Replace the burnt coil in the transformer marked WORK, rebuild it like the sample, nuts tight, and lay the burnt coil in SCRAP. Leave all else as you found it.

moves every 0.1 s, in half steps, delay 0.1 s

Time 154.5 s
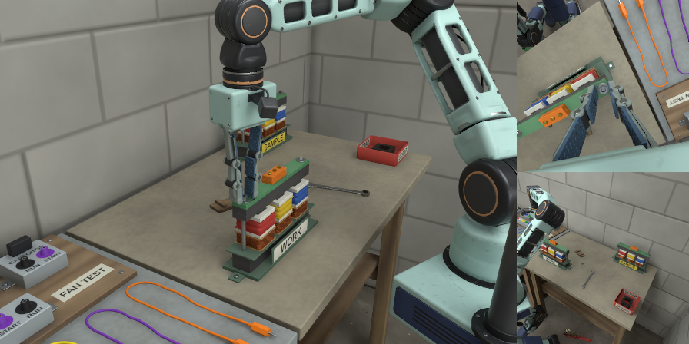C524 R493590436500600500427500431022e572515475

hold
hold
hold
hold
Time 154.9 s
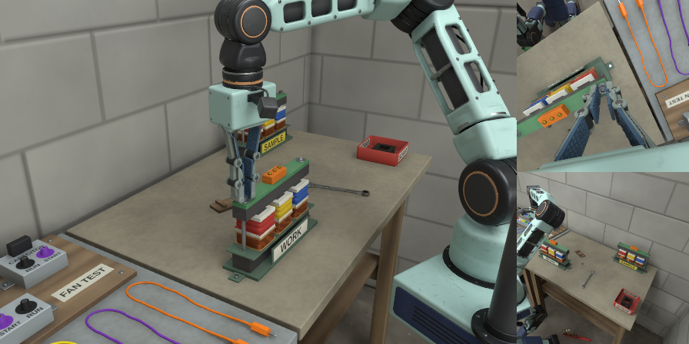C524 R493590435500600500427500431012e572515475

R503500501500508500500
R503500501500546500500
R503502501500586500500
R503502501500606500500
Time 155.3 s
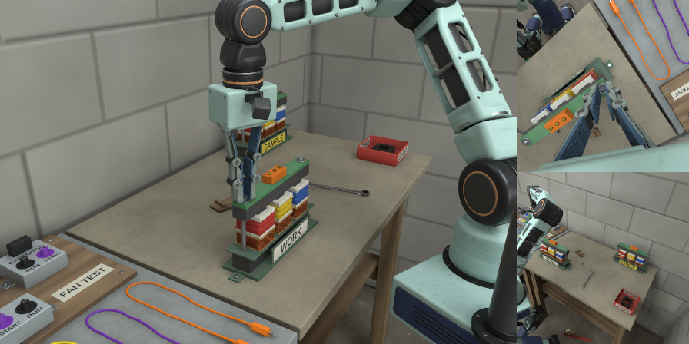C524 R493590436499600500409499458012e574511470

R503502501500608500500e515464448
R502502499500610500500
R502502499500610500500
R502502499500610500500
